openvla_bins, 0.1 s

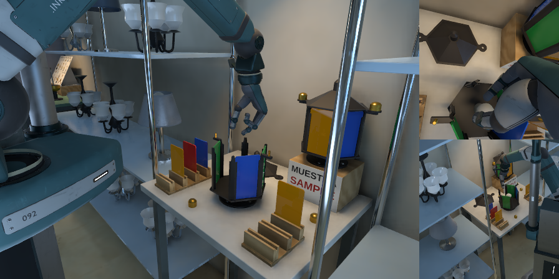R 88 -34 781, -51 81 28, 85 44 29, 12, tips 15 28 125, 15 66 126, 6 43 74. Base. Camera 427, 0 -95 -32

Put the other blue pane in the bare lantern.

114 126 141 132 107 110 32 128 128 128 128 128 128 128 128 128 128 128 128
